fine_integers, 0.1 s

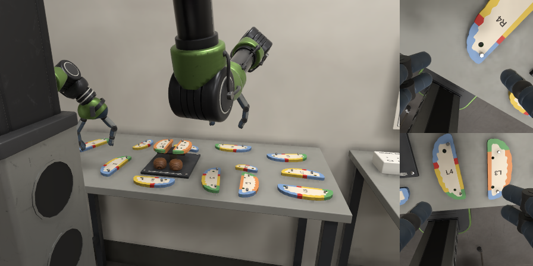R 481 -249 203, 0 0 -100, 0 -100 0, 71, tips 0 -45 146, 12 43 147, -12 44 147. L 443 178 113, 0 0 -100, 50 -86 0, 70, tips 0 44 145, 12 -43 146, -12 -43 147. Base. Camera -372 -348 452, 93 20 -32, 21 -98 0
48051,-24857,20255,31406,52,-21,7121,0,-4479,14585,1151,4349,14655,-1151,4354,14701,44256,17756,11312,-30300,-8192,-13,7017,0,4421,14504,1151,-4315,14637,-1152,-4296,14665,0,0,0

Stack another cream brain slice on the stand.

48133,-24776,20155,31365,258,264,7149,0,-4506,14585,1151,4386,14656,-1151,4361,14712,44352,18377,11091,-30209,-8525,9,7055,0,4448,14504,1152,-4311,14638,-1152,-4331,14666,0,0,0
